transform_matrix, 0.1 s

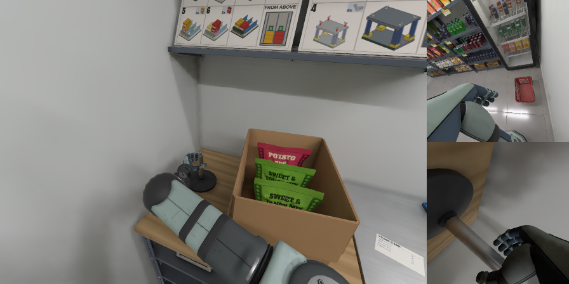R 612 -507 1036, -10 -97 -24, 99 -10 -2, 48, tips 13 9 104, 18 70 105, 3 70 105, -10 70 102. L 201 476 1459, 36 5 -93, 83 -47 30, 81, tips 13 10 103, 18 -89 104, 3 -89 105, -11 -90 102. Base. Head -47 33. Camera 116 -65 1575, 57 -61 -54, -73 -68 0
right matrix: 0.003 0.995 -0.102 0.612 0.240 -0.100 -0.966 -0.507 -0.971 -0.022 -0.239 1.036; gripper: 0.048; thumb: 0.013 0.009 0.104; index: 0.018 0.070 0.105; middle: 0.003 0.070 0.105; ring: -0.010 0.070 0.102
left matrix: 0.421 0.833 0.360 0.201 0.883 -0.467 0.050 0.476 0.210 0.297 -0.932 1.459; gripper: 0.081; thumb: 0.013 0.010 0.103; index: 0.018 -0.089 0.104; middle: 0.003 -0.089 0.105; ring: -0.011 -0.090 0.102
base: 0.000 0.000 0.000
head: -0.819 0.573

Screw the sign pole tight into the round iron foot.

right matrix: 0.019 0.995 -0.097 0.612 0.392 -0.096 -0.915 -0.508 -0.920 -0.021 -0.392 1.040; gripper: 0.049; ring: -0.011 0.069 0.102
left matrix: 0.421 0.833 0.360 0.201 0.882 -0.468 0.051 0.476 0.211 0.296 -0.932 1.459
